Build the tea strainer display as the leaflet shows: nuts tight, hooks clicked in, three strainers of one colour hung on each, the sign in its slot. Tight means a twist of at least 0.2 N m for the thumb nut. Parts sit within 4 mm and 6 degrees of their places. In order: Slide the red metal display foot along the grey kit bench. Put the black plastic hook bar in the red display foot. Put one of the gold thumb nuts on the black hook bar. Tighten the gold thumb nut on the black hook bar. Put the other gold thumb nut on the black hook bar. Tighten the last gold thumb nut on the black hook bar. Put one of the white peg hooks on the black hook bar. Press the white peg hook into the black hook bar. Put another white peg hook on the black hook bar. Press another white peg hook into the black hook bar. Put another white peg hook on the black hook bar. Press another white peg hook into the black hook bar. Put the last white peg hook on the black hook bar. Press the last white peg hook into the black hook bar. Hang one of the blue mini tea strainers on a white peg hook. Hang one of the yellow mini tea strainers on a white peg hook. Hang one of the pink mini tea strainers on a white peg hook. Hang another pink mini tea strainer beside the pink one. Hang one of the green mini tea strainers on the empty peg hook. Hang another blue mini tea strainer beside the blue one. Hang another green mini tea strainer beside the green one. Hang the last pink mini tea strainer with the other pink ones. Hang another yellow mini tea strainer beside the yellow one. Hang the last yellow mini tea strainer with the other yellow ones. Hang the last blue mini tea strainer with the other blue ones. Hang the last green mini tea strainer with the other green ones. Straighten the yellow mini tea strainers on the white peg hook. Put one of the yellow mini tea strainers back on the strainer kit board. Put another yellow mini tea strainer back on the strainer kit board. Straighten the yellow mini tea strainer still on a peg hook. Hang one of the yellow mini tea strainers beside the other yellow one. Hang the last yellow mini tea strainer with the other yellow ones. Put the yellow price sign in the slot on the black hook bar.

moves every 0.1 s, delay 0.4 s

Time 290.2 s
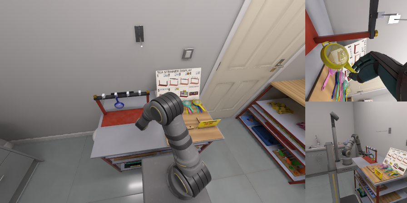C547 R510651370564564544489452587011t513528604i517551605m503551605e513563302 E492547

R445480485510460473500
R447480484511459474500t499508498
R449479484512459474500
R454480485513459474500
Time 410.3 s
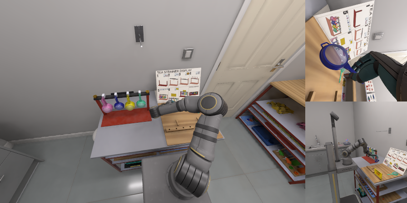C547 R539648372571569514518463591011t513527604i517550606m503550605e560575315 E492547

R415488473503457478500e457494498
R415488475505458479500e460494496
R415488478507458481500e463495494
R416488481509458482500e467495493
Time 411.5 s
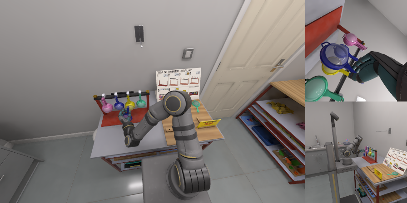C547 R456635354516513598403486518011t513527604i517550606m503550605e525569314 E492547

R493501521
hold
hold
hold
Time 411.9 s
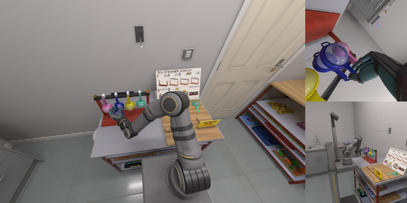C547 R440633359488500599401499488011t513527604i517550606m503550605e523570313 E492547

hold
hold
hold
hold
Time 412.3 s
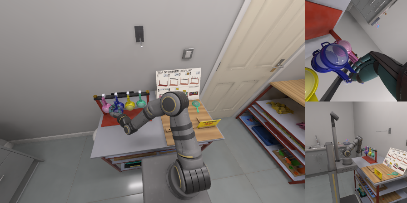C547 R439633363486499599401500486011t513527604i517550606m503550605e522571315 E492547

hold
hold
R502500501
hold
hold
Rt500509497m501497498
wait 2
R500500505500498499500
R499500511500497498500
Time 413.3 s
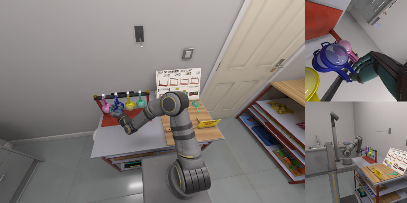C547 R439633364486500599401500486011t513527604i517550606m503550605e523571315 E492547

R498502517500497497500
R497502520
R497503518500499499500
R498503514501499500500
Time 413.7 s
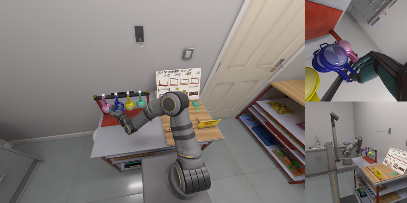C547 R439633364486500599401500486011t513527604i517550606m504550605e523571315 E492547

R500503509
R500502505502500501500e501508506
R500502503503500501500
R500501502
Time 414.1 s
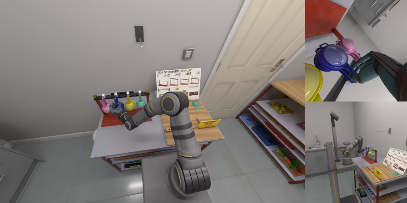C547 R438634370484500599401503484011t513527604i517550606m504550605e523572316 E492547

hold
R501501501501500500500
R501500500
hold
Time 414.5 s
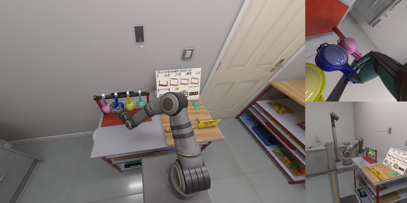C547 R437635371483497599401502483011t513527604i517550606m504550605e523574317 E492547

hold
Rt501505499i500496499m500499500
Rt501500500i500499500m500499500
Rt500499500i500501500m500501500
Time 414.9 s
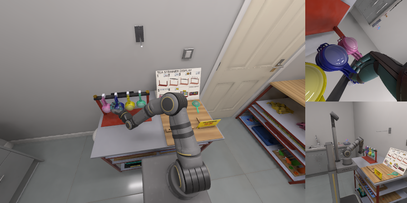C547 R437635372483496599401502483011t512527604i517550606m504550605e523575318 E492547

Rt500498500i500502500m500502500
Rt500498500i500503500m500503500
Rt500498500i500503500m500503500
Rt500497500i500505500m500503500
Rt500499500m500503500
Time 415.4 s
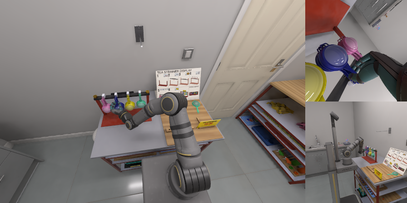C547 R437635372483496598401503483013t513525604i517550606m504551605e523575318 E492547

Rt500499500i500503499
hold
R502500495
R504500485
